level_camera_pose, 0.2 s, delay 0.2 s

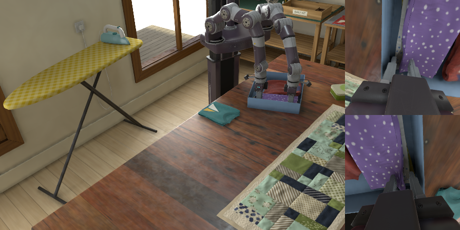R 444 1163 1825, 1 100 0, -37 0 -93, 34. L 618 1165 1755, 0 100 -1, 37 1 93, 32. Base. Camera 1214, -5 56 83, 100 9 0
R611791706501600500463500407034 L654791689500600499537501593032 B500500500

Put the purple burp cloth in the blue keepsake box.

R611781706500600500463500407034 L655781689500600499537501593032
